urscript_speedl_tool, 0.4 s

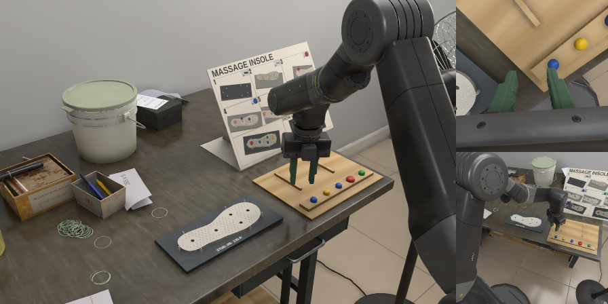R 189 642 963, 0 100 -1, 100 0 5, 36. Base. Camera 1473, 0 51 86, 100 0 0

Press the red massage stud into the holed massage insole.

speedl(in_tool([0.082, 0.170, 0.000, 0.00, 0.00, -0.71]), a=5)
rq_move(172)
set_base([0.000, 0.000, 0.000])
